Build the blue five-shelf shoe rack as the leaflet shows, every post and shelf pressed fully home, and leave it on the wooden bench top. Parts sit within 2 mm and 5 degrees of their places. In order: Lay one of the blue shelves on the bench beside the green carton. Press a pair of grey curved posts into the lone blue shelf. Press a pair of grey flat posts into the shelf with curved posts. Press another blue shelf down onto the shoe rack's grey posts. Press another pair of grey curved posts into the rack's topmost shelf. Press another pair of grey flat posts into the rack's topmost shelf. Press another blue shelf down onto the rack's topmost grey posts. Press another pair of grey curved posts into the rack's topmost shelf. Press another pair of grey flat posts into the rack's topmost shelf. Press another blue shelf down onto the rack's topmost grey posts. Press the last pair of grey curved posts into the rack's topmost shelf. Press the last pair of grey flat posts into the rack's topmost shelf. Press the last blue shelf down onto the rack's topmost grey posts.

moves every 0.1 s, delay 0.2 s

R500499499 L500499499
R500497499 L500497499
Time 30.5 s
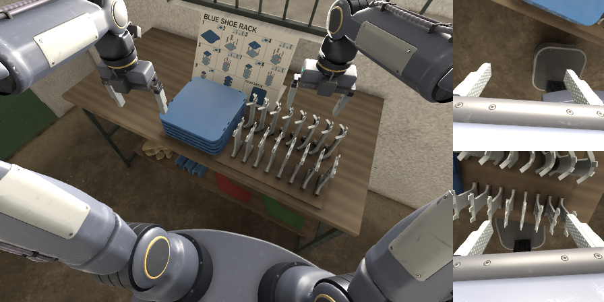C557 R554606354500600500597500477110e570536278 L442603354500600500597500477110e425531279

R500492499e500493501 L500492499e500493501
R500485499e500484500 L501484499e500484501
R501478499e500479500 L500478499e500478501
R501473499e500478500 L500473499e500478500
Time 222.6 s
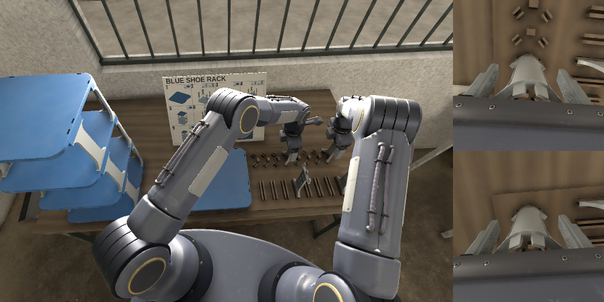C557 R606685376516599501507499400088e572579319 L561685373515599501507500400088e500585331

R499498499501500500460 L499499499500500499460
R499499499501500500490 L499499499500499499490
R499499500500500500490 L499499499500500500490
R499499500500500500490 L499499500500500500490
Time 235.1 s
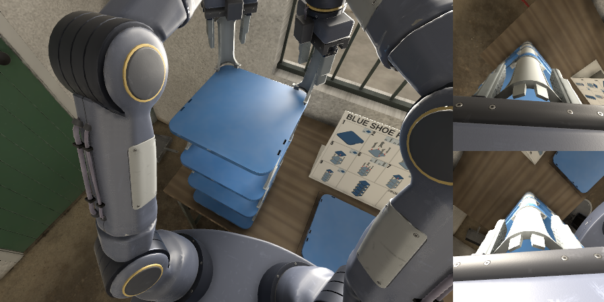C557 R543577354515599503527499404067e548532275 L497576381496599515597500525067e465536304

R500507499
hold
hold
hold
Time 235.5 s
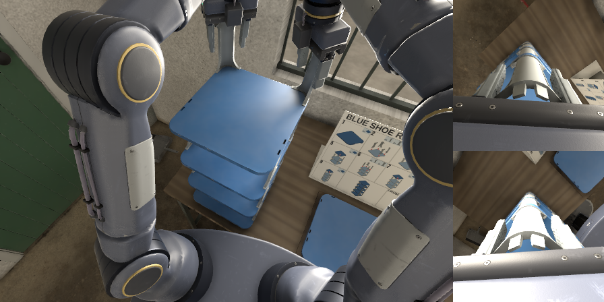C557 R543578354515599504527500404067e548532275 L497578381496599515597500525067e465535304

R500503499500500500521 L500503499500500500521
hold
hold
hold
hold
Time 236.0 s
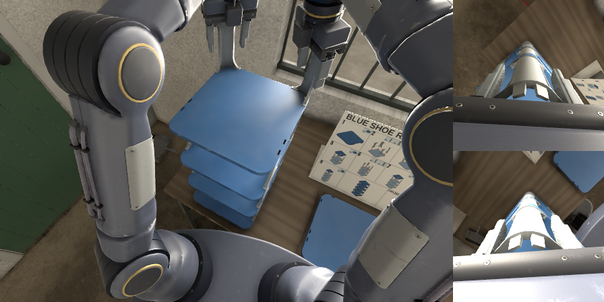C557 R543579354515599503527499404084e548532275 L497579381496599515597500525088e465535304

hold
R499497498 L500496498
R495487498 L501486494
R490475496 L502475489
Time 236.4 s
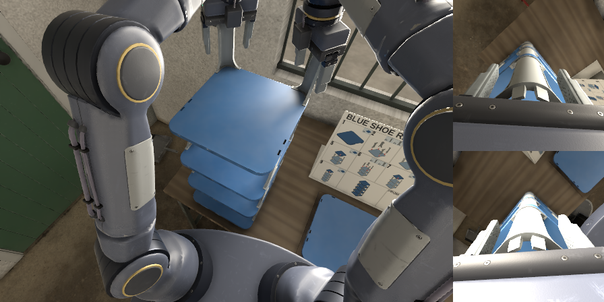C557 R543579354515599503527499404088e548532275 L497578381496599515597500525088e464535303

R487472491 L500472484
R485477486 L496476480
R480487474 L489486470
R475494461 L481494459
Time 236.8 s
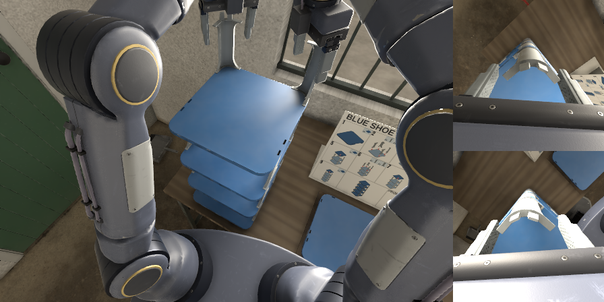C557 R539569351514599504528500404088e547531274 L497568376497599514597499525088e463534301

R472498453 L475498451501499502500
R474498454498501499506 L476498452501499502506
R486494462 L488494459501502502500
R503488473 L504488467500506502500
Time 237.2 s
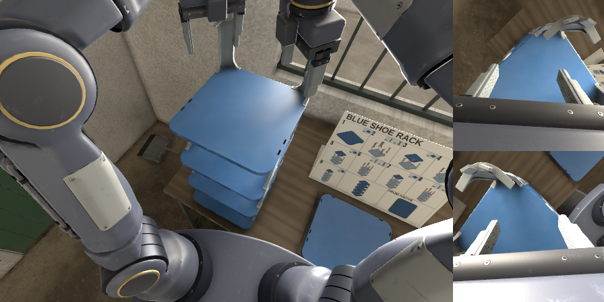C557 R527567332513599505529501404088e550527261 L486566356498599514597499524088e447528286

R525480483498502500500 L525480469500513502500
R541475487497502501500 L541474465500521501500
R552479492496501503500 L552478465500528501500
R557488498497499503500 L556487466498534501500
